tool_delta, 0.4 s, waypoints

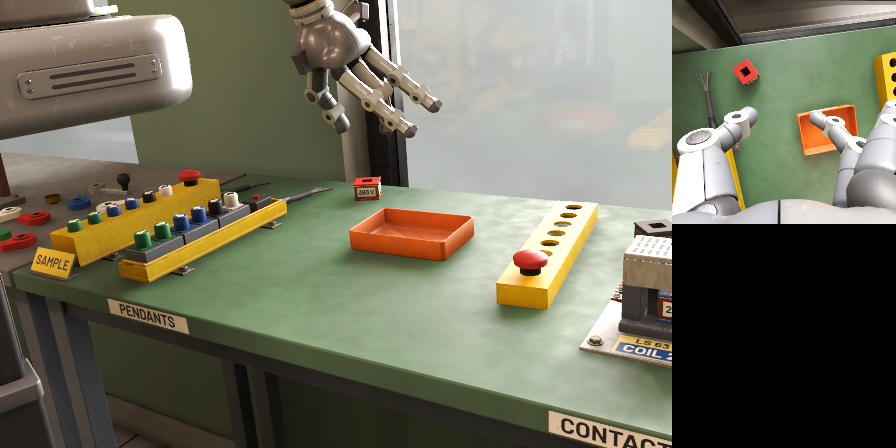R 19 211 1093, 30 93 23, 70 -5 -71, 71, tips 0 -48 175, 30 125 157, 0 46 178, -30 122 159. Base. Camera 371, -3 32 95, 100 10 0

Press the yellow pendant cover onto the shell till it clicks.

R478651531506485485501t500499500i500499501m500501500r500503497
